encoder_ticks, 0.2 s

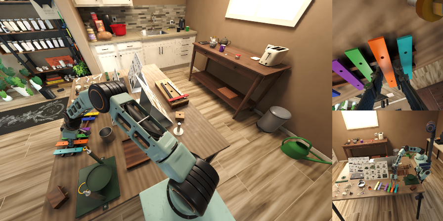R joints -24 62 22 70 0 26 -42, 572 501 841, 16 48 -86, -95 31 0, 27. Torso joints 355. Base. Camera -6 102 1494, 64 -29 -71, -42 -91 0
1772,2752,2295,2844,2053,2347,1574,27,355,0,0,2048

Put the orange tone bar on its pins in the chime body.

1769,2702,2279,2866,2063,2381,1614,0,356,0,0,2048
